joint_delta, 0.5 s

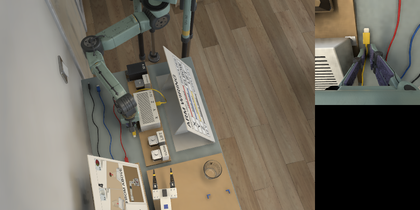R joints 48 91 -82 96 92 -97 -156, 755 5 20, 0 0 -100, 42 -91 0, 12. Torso joints 569. Base. Camera 1286 298 1504, -40 -12 -91, -24 97 -2

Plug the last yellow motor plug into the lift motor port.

R500500500500500500500488 B500500500
